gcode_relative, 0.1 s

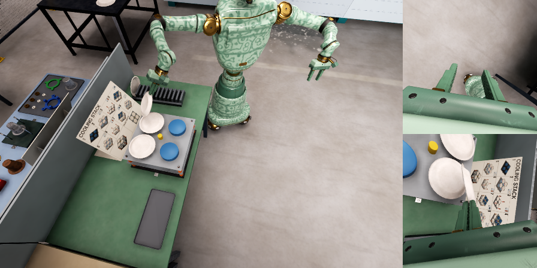R 425 -665 320, 29 -60 -75, 4 -77 63, 2. L 469 351 216, 24 -11 -96, -7 -99 9, 50. Base. Camera 1189 -544 1127, -48 10 -87, 23 97 -2

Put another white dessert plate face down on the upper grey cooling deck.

T1 G91 G1 X7.9 Y2.1 Z-0.4 A-0.9 B-0.1 C0.5 S0.3
